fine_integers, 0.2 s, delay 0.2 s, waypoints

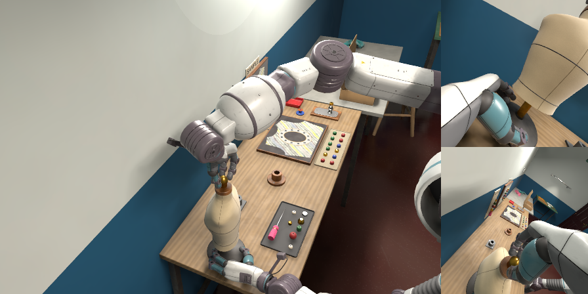R 649 246 1140, 0 -1 -100, 7 -100 1, 25, tips 20 32 154, 34 77 155, 8 78 154. L 621 264 812, 74 -56 -37, -64 -75 -14, 80, tips 24 -8 154, 30 -108 155, 7 -110 154. Base. Camera 127 926 1919, 48 -63 -61, -81 -59 -4
64929,24556,113985,31329,1172,-54,2549,2026,3168,15386,3427,7696,15471,804,7818,15448,62084,26445,81159,22010,-9362,15752,7995,2408,-836,15385,2985,-10785,15492,740,-10959,15446,0,0,0

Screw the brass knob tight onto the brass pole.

64903,24523,113944,30780,6076,-172,3346,2122,2817,15286,3426,8395,15470,805,8478,15443,62068,26410,80736,22077,-9311,15629,7887,2125,-856,15371,2987,-10761,15493,576,-10840,15411,-62,61,1
